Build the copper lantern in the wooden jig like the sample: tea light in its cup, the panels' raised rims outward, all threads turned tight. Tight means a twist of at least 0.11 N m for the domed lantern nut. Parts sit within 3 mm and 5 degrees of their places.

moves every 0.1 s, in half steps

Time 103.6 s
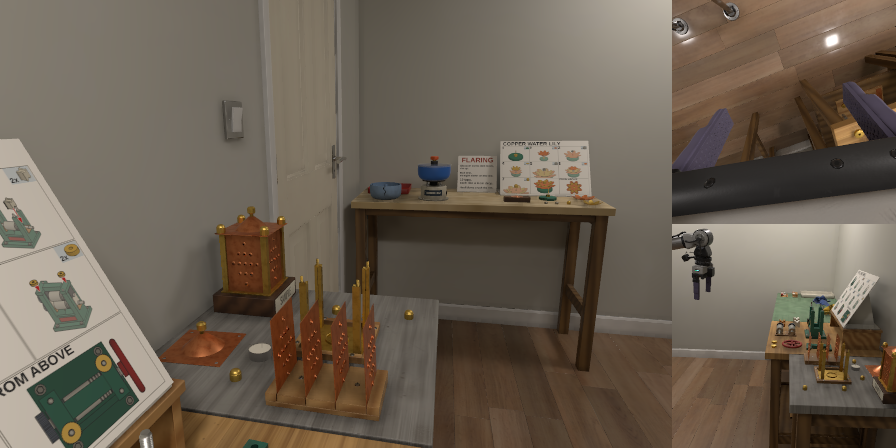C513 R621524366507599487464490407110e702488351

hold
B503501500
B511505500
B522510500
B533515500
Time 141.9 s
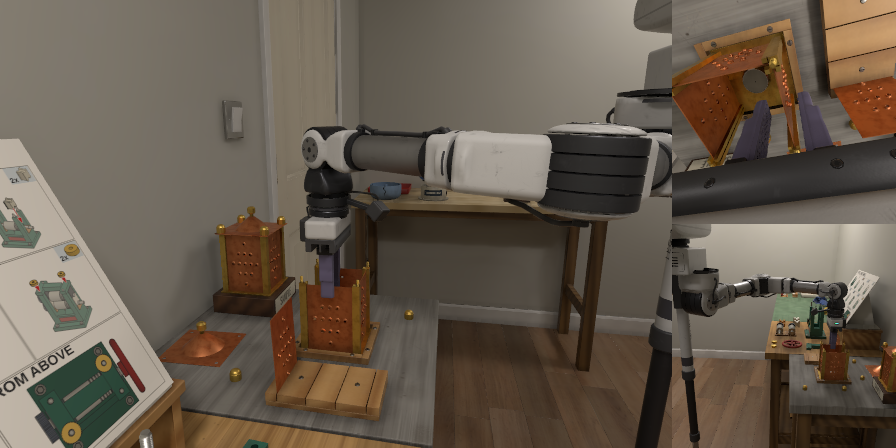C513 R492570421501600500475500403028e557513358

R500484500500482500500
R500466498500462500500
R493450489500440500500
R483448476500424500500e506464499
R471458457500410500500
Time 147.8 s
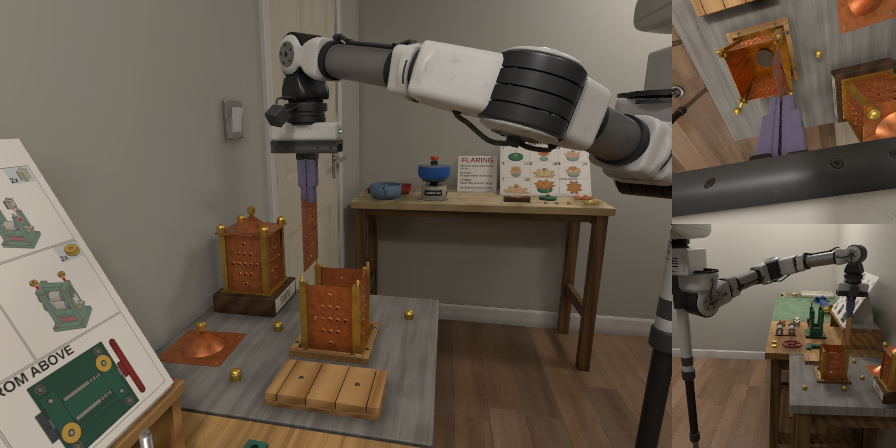C513 R483535435501600500403501525000e548495374

R500504498
R500510498
R500514498
R500516498
R500518498
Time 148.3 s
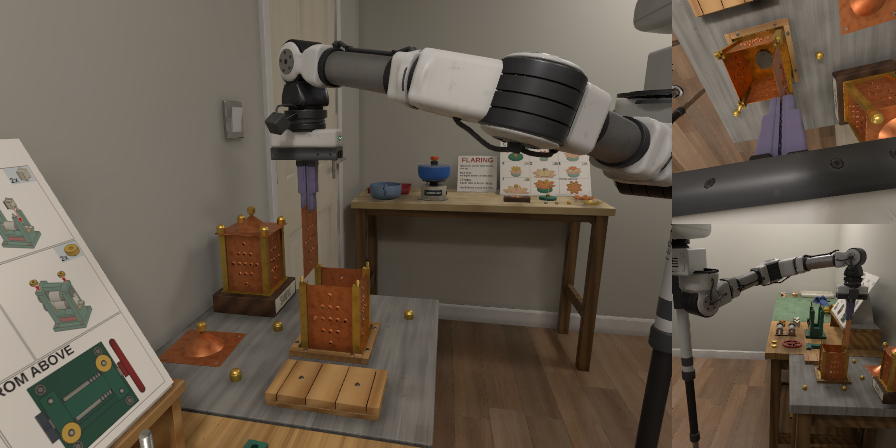C513 R483538434501600500403501525000e548496373

R500518500
R500522500
R500528500
R500538500e501516492
R500546500e501516492
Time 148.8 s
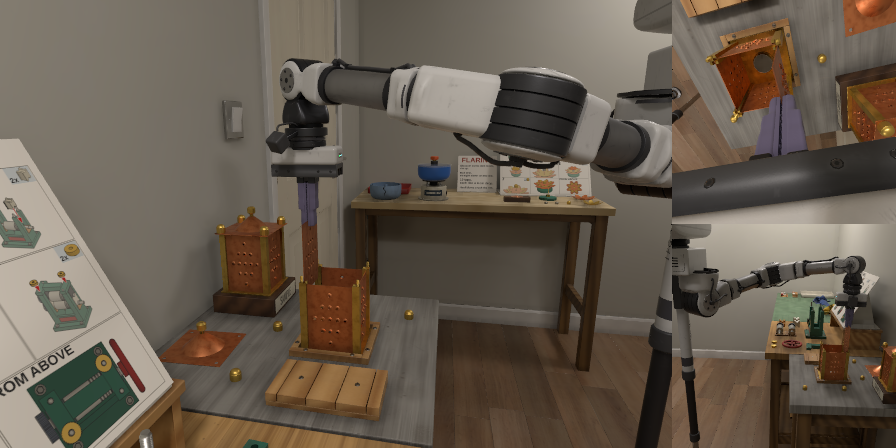C513 R483546434501600500403501525000e548500372

R500556500e503522490
R500564500
R500566500
R500564500
R502560500
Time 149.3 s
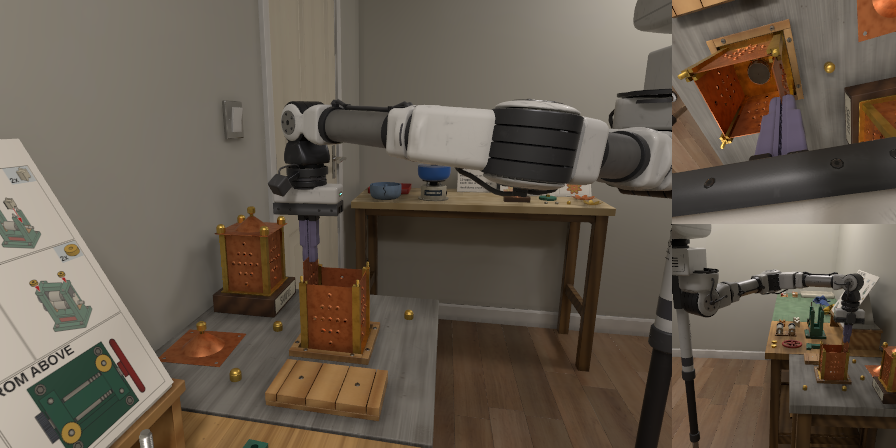C513 R483562434501600500403501525000e547508370

R502556500e501526494
R500542500e502516496
R500528500e502508498
R500512500
hold
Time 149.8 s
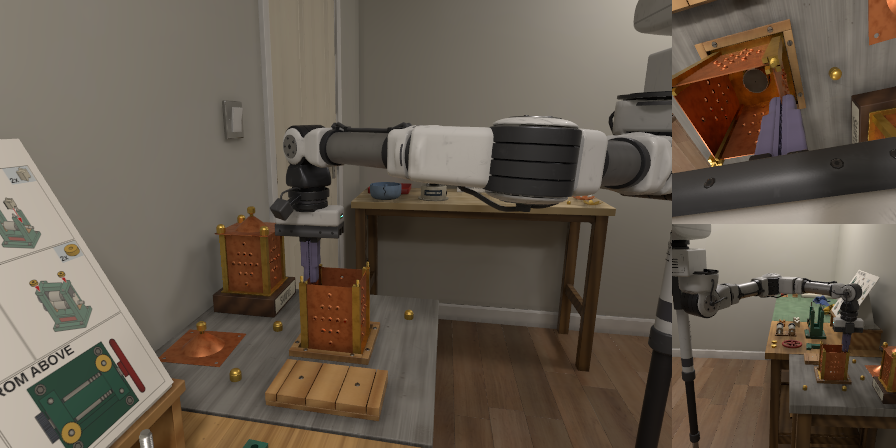C513 R483570434501600500403501525000e547512369

hold
R500504500500500500528
hold
hold
hold
hold
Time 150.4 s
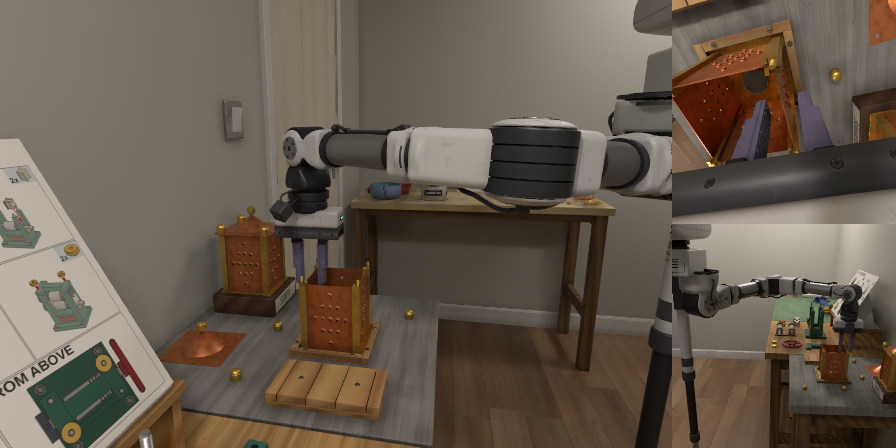C513 R483570434501600500403501525028e547512369

hold
hold
hold
R498490500501516508508
R498480498500534516500
R500470498497554525500
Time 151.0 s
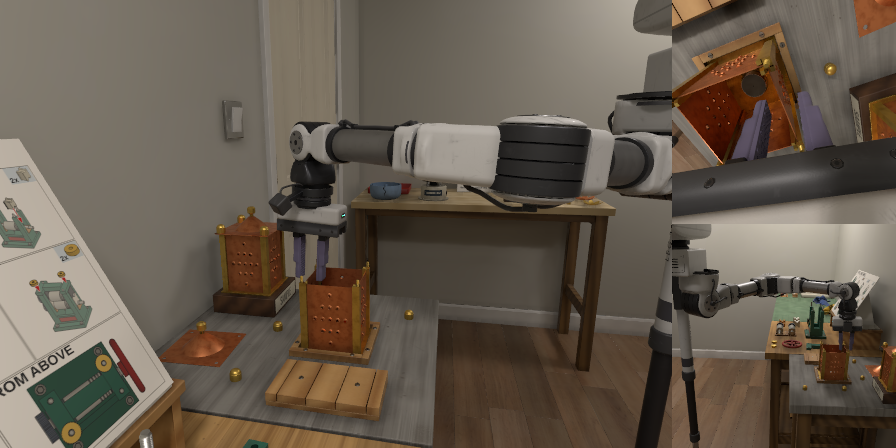C513 R483568434493600500408494539028e549511368

R504464498493568529500e530478465
R514464497489578533500e539478456
R525468493484582536500e549480449
R531472493478584539500e555480448
R531472493474582539500
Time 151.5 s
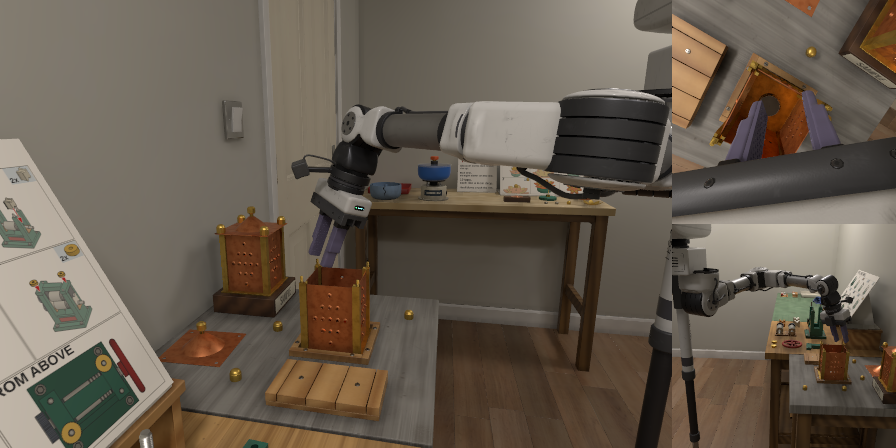C513 R488559433463593503461482590036e559506357

R532472495470574535500
R528476495469564533500
R520482496475548527500
R516488496482534518500
R508492497489518509500e515484492
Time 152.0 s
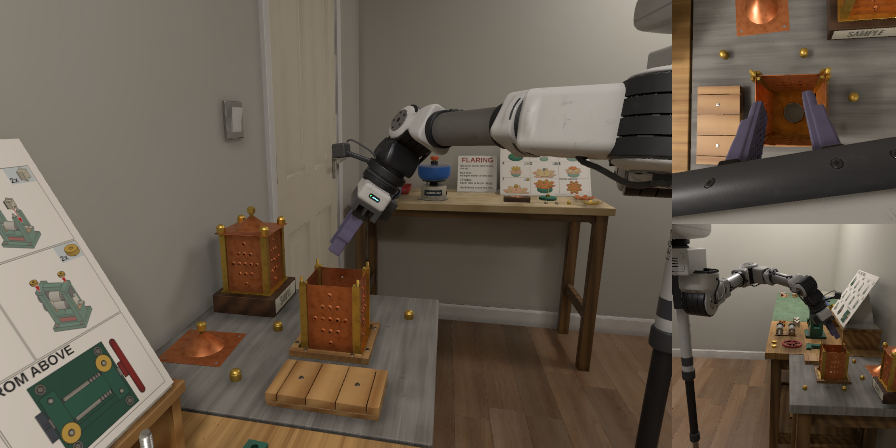C513 R494554432444582505508499600036e570502349

hold
hold
hold
R478506500
R456512499
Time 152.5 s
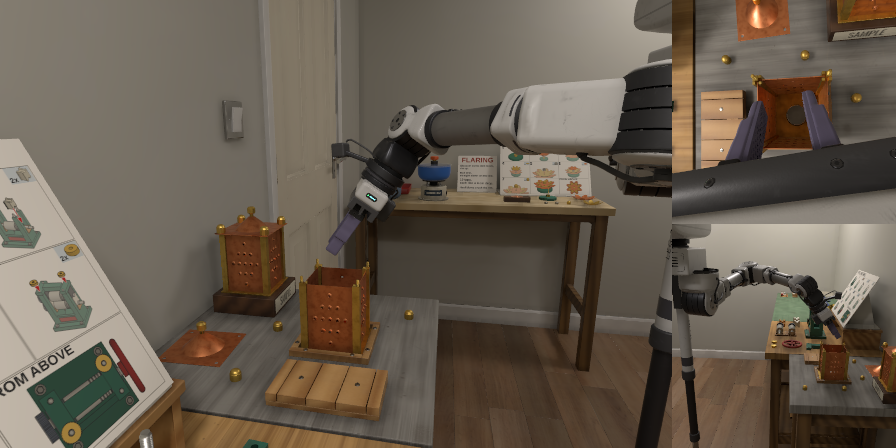C513 R492554432443582505509500600036e570501349

R429522498500498500500
R411526495
R397528495500496500500
R391530496e450520542
R387530496
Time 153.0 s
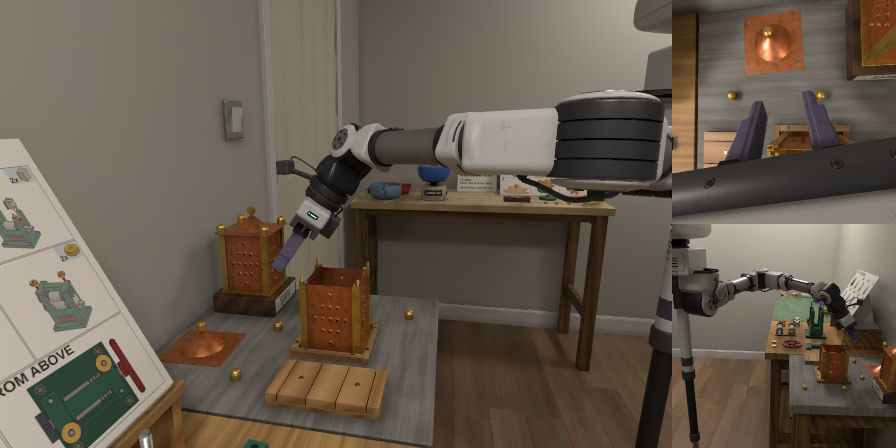C513 R467562431444583503507501600036e559507357

R387530494500498502500
R389534494502496502500
R393540495
R413556497500496502500e457536553
R438566499e470536539
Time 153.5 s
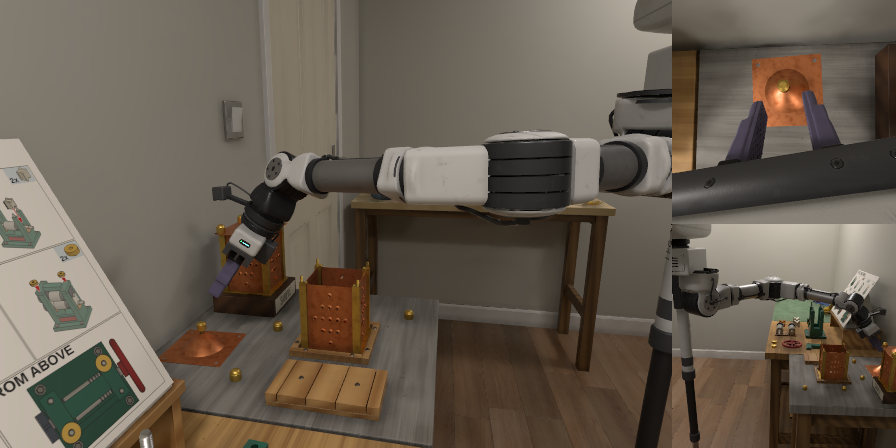C513 R442573429444583502504500600036e547515370

R466562498500498502500e481530526
R486550498e493530511
R496526500e496518504
Re498506502
hold
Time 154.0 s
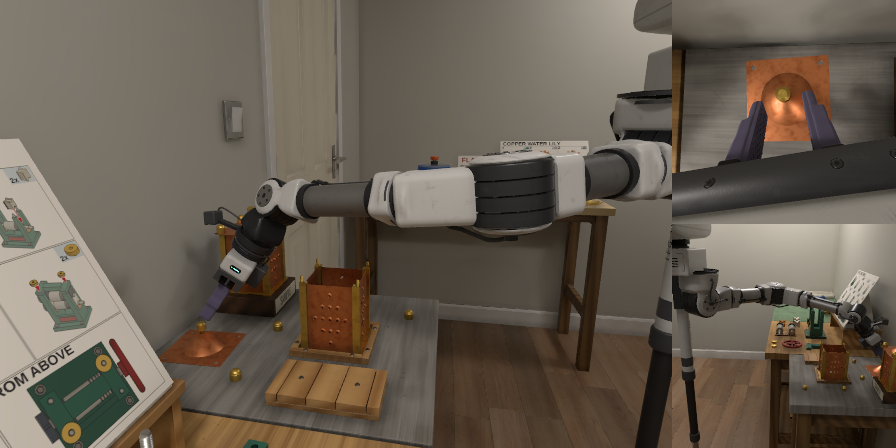C513 R439581429443582502504500600036e544521374

R500500500
R500506498
R494514499
R488524497
R484528500
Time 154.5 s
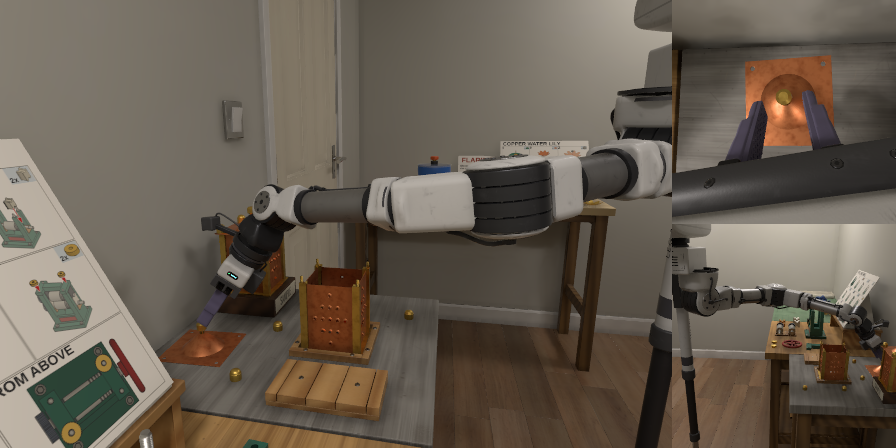C513 R437585429443582502503500600036e544522374

R482528498500498500500
R484522502
R488518501
R494510499
hold
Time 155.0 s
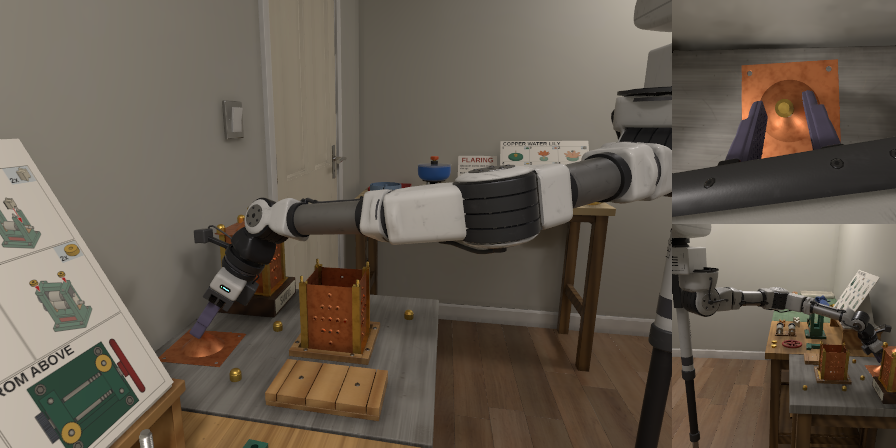C513 R434590429443582501503500600036e542526378

hold
hold
R500500500500500500464
hold
hold
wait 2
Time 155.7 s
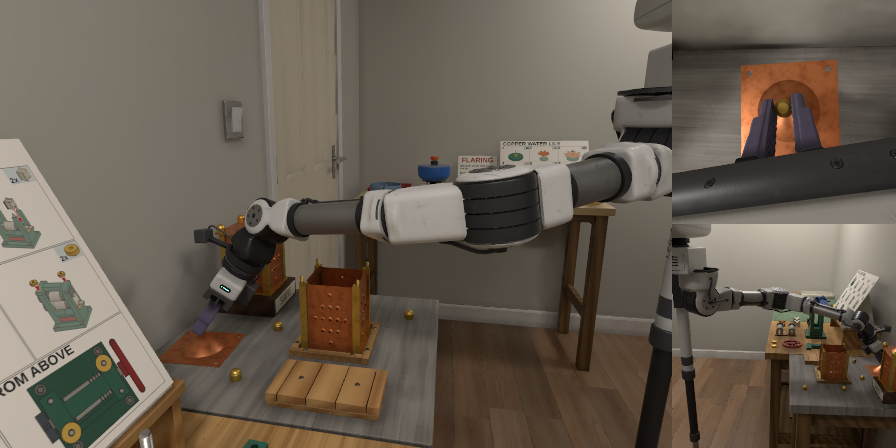C513 R434589429443582502503500600016e542526378

R500500500
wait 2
R500476500
R500450502500502500500
R500416500
R502400502e501446490
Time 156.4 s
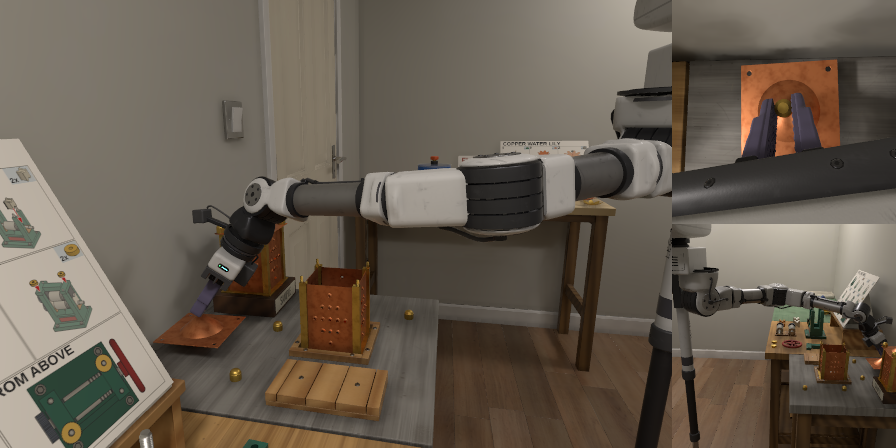C513 R434578429443582502504500600016e542522377

R510390501500502500500e509438487
R522390502e510440485
R547402503500502500500e523448469
R569416505e534448458
R591446504500502500500e546458445
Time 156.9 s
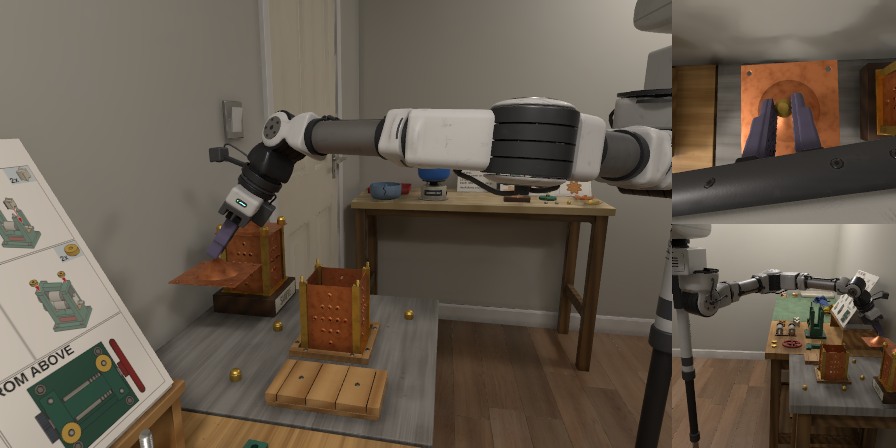C513 R445553430443582503505500600016e547507370

R605468505e550470442
R613486506500502500500e552476444
R615496506e553480448
R615502506500502498500
R613504506500502498500
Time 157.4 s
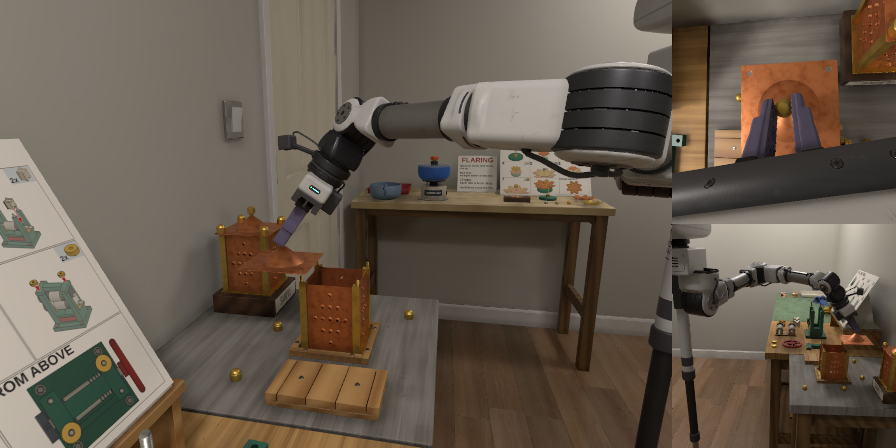C513 R473551431443582504507500600016e560501357

R609502506
R601504505500502500500e543488469
R575510504
R549516503
R522514502
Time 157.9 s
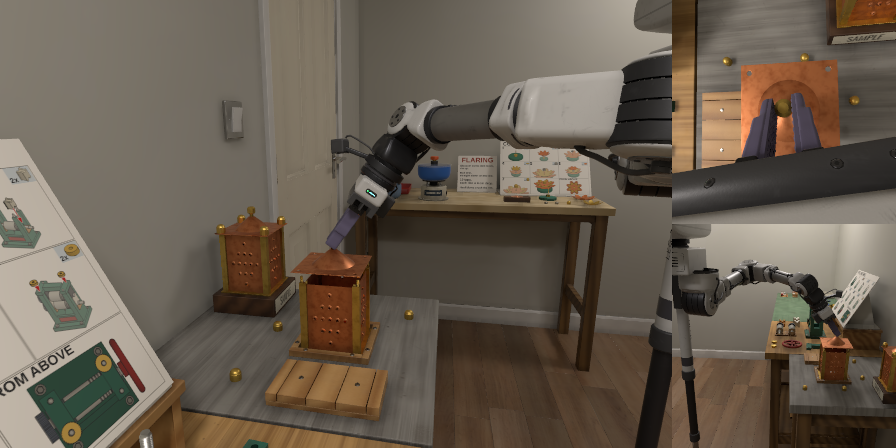C513 R493553432443582504508500600016e569499350

hold
hold
hold
R502500500500502500500
R502502500
R502504500
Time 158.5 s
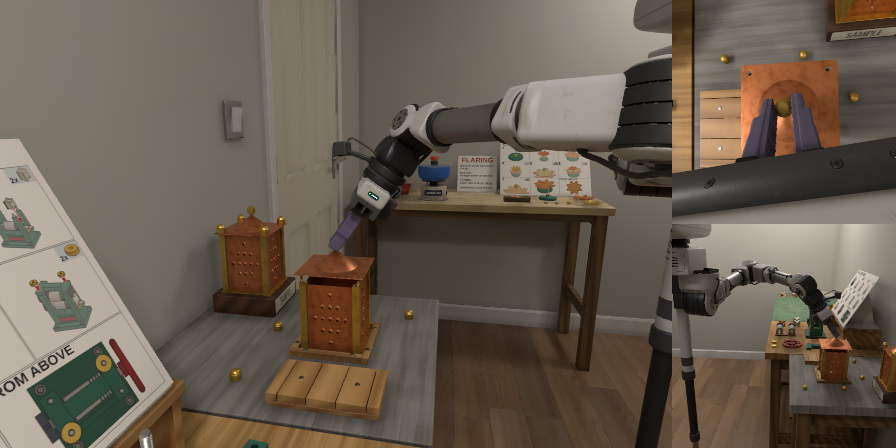C513 R493553432443582505508500600016e570500349

R500508500
R500512500
R500514500
R502514500
R502510500
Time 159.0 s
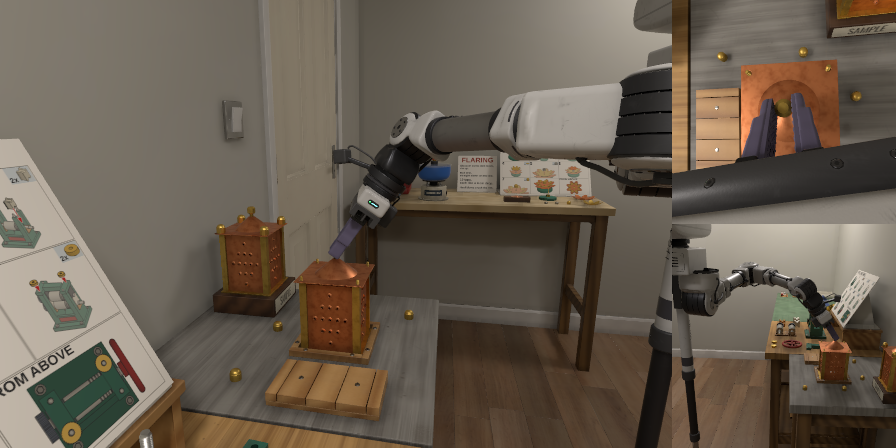C513 R493557432443582505509500600016e570502349

hold
R500500500
hold
hold
R500500500500500500518
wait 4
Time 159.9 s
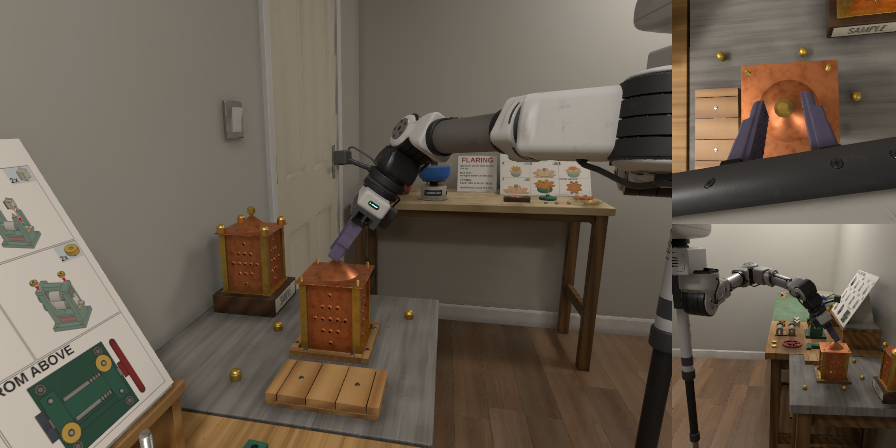C513 R493557432443582505508500600034e570502349

hold
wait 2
R506480499
R516456500504496498500
R533434507513480491500
R550432517524458481500e499466510
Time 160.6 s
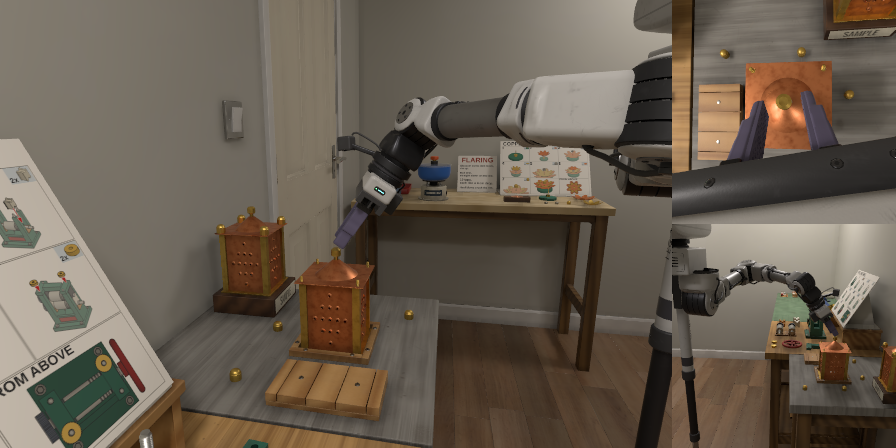C513 R497549432445583505503496600034e571499349

R573456540533436474500e480466524
R589484561539422468500e462478536
R598502572539412466500e451480548
R598508574535408466500e449478552
R594524566529406467500e449484554
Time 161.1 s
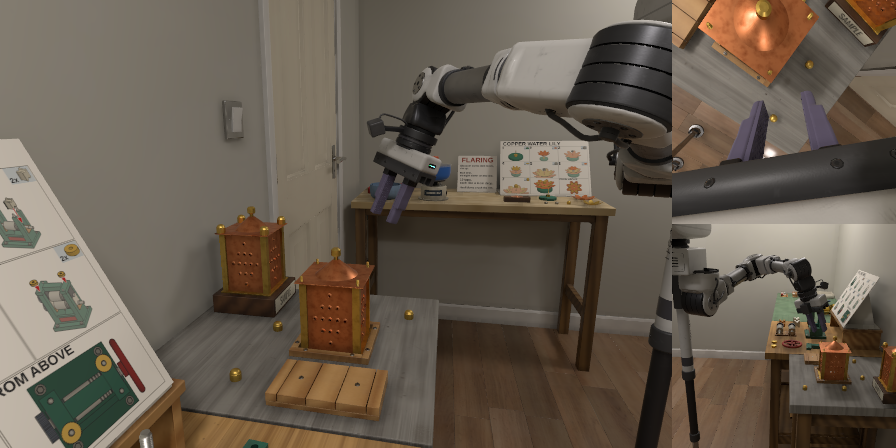C513 R518544447466594503437475574034e563492357

R580544556524404465500e453496549
R552578533520402466500e461518534
R524604514515404468500e468540518
R510618501509410471500e471552513
R506618499505420473500e475554511
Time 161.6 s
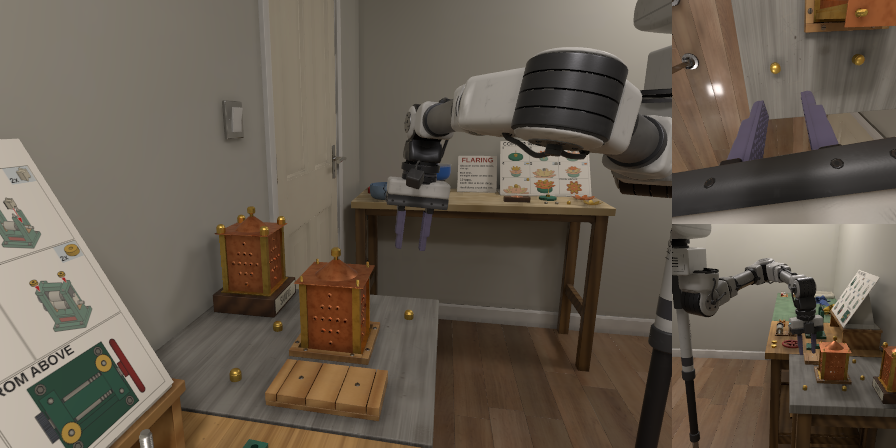C513 R530564454492600500400492498034e553498365

R504612500502446484500
R502600500501474492500
R502578500
R500554500
R500528500
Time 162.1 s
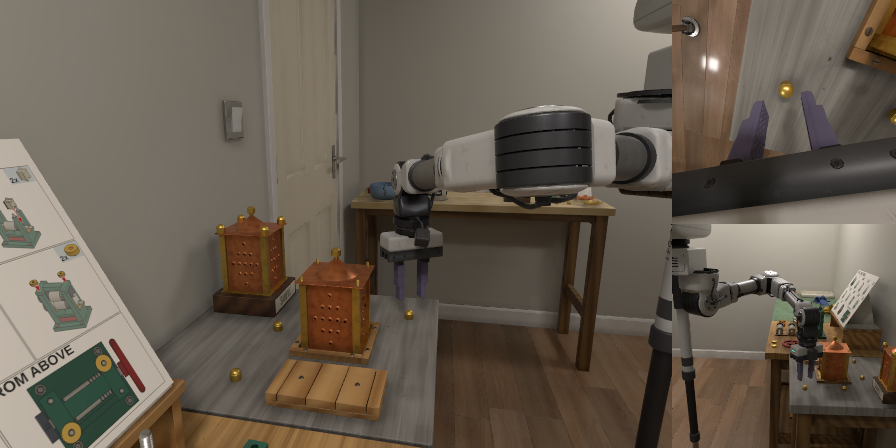C513 R531588454501600500404501473034e549510367

hold
hold
hold
R500500500
R498504500
R498520500
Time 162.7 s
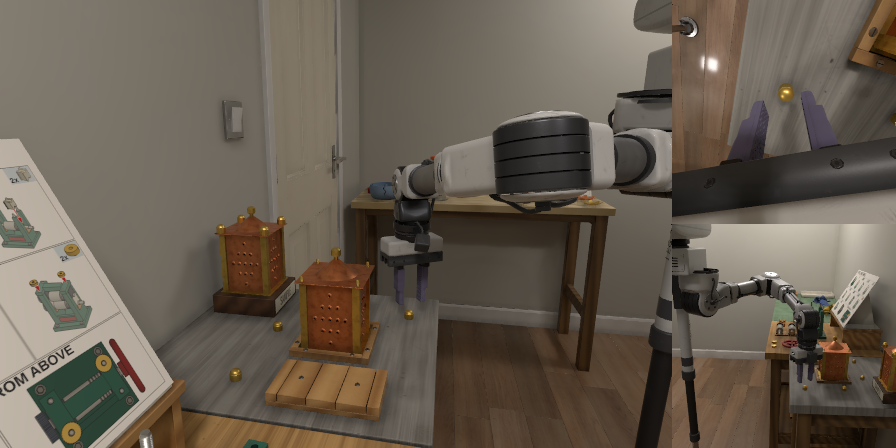C513 R531589454501600500404501473034e549511367

R496536500e495512507
R496542500
R498536500
R500522500
hold
